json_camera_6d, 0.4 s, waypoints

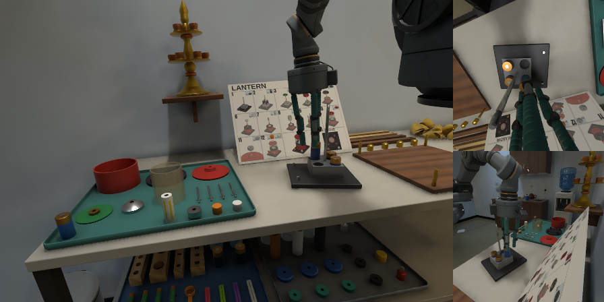R 241 -30 645, 15 95 26, -85 26 -46, 30. Base. Camera 286, -7 -95 -30
{"arm": {"position": [0.241, -0.030, 0.645], "rotation": [0.510, 0.146, -0.847, -0.846, 0.262, -0.464], "gripper": 0.030}, "base": [0.000, 0.000, 0.000]}

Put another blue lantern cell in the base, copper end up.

{"arm": {"position": [0.241, -0.026, 0.647], "rotation": [0.504, 0.156, -0.850, -0.851, 0.257, -0.458], "gripper": 0.023}, "base": [0.000, 0.000, 0.000]}
